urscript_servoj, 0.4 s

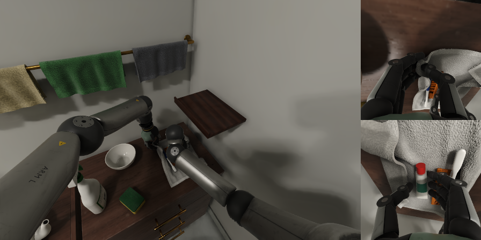R joints 30 2 -43 82 46 -101 -119, 598 -73 34, 21 -12 -97, -38 91 -19, 31, tips 0 -25 145, 23 24 146, 0 23 147, -23 24 147. L joints 83 -2 -116 34 -63 19 -117, 685 63 35, 5 -9 -99, 35 -93 10, 1, tips 0 8 146, 23 -1 145, 0 -10 148, -23 -1 145. Torso joints 773. Base. Head -8 42. Camera 139 -12 706, 73 -10 -67, -14 -99 0
servoj([0.5184, 0.0362, -0.7571, 1.4325, 0.8115, -1.7678, -2.0822]) # right
rq_move(193) # right
set_thumb([0.000, -0.025, 0.145]) # right
set_index([0.023, 0.024, 0.146]) # right
set_middle([0.000, 0.023, 0.147]) # right
set_ring([-0.023, 0.024, 0.147]) # right
servoj([1.4474, -0.0296, -2.0265, 0.5981, -1.0987, 0.3254, -2.0372]) # left
rq_move(253) # left
set_thumb([0.000, 0.008, 0.146]) # left
set_index([0.023, -0.001, 0.145]) # left
set_middle([0.000, -0.010, 0.148]) # left
set_ring([-0.023, -0.001, 0.145]) # left
set_torso([0.773])
set_base([0.000, 0.000, 0.0000])
set_head([-0.1396, 0.7319])

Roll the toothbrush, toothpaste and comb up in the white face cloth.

servoj([0.5209, 0.0772, -0.7723, 1.5486, 0.8155, -1.8441, -2.0542]) # right
rq_move(192) # right
set_index([0.023, 0.023, 0.146]) # right
set_ring([-0.023, 0.023, 0.147]) # right
servoj([1.4477, -0.0283, -2.0254, 0.6003, -1.0986, 0.3241, -2.0368]) # left
rq_move(255) # left
set_thumb([0.000, -0.002, 0.141]) # left
set_middle([0.000, -0.001, 0.145]) # left
set_ring([-0.023, 0.000, 0.145]) # left
